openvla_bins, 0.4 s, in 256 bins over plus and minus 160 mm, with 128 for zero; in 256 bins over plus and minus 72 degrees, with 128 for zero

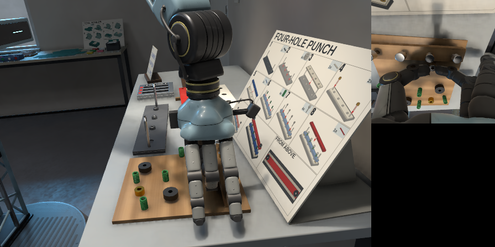R 47 113 567, 9 93 35, 4 35 -94, 10, tips 0 -19 158, 30 114 166, 0 15 160, -30 111 167. Base. Camera 360, -8 -91 -40

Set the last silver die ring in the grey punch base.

127 114 122 128 128 128 0 128 128 128 128 126 129 128 128 128 128 126 130 128 128 128
